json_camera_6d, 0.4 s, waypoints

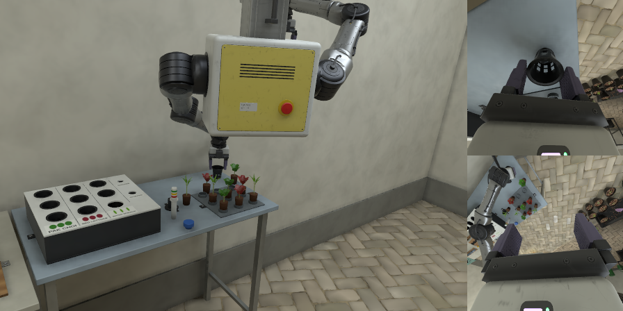R 210 -493 1618, -7 94 33, 98 0 22, 94. L -78 52 1797, -7 94 33, 99 3 14, 60. Base. Camera 706, 7 -94 -33
{"right": {"position": [0.210, -0.493, 1.618], "rotation": [-0.204, -0.336, 0.919, 0.976, -0.003, 0.216], "gripper": 0.094}, "left": {"position": [-0.078, 0.052, 1.797], "rotation": [-0.121, -0.334, 0.935, 0.990, 0.030, 0.138], "gripper": 0.060}, "base": [0.000, 0.000, 0.000]}

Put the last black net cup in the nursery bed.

{"right": {"position": [0.210, -0.493, 1.618], "rotation": [-0.204, -0.337, 0.919, 0.976, -0.003, 0.216], "gripper": 0.094}, "left": {"position": [-0.092, 0.010, 1.753], "rotation": [-0.121, -0.334, 0.935, 0.990, 0.028, 0.138], "gripper": 0.059}, "base": [0.000, 0.000, 0.000]}
